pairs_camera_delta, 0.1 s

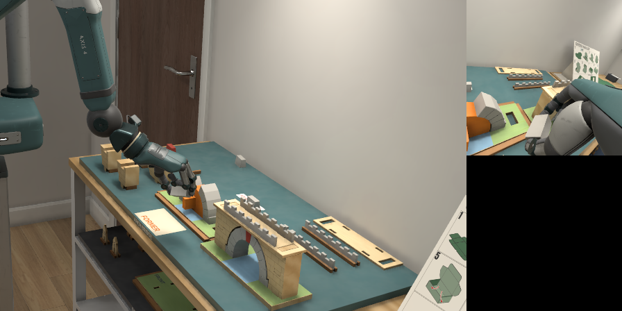R -119 80 1487, 24 79 57, 91 2 -42, 22, tips 15 20 124, 15 71 126, 6 43 69. Base. Camera 732, 7 -94 -35

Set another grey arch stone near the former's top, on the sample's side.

position x=+12 y=-21 z=+25 rotation rx=-8.3 ry=-12.3 rz=-1.7 grip=-15 thumb thumb_x=+0 thumb_y=+4 thumb_z=-1 index index_x=+0 index_y=-4 index_z=-1 middle middle_x=+0 middle_y=+0 middle_z=+0 | base forward=+0 left=+0 turn_left=+0.0
